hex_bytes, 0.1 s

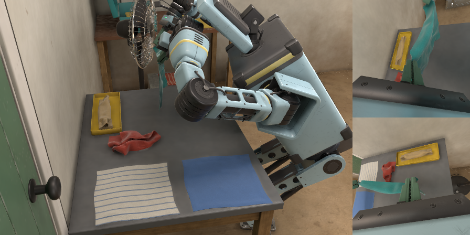R -93 495 1415, -57 74 -35, -32 19 93, 2. L -67 493 1214, -51 71 49, 85 50 15, 2. Base. Camera 1554, -1 53 85, 100 2 0

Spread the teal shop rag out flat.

800800800800800800F82800800800800800800F79800800800
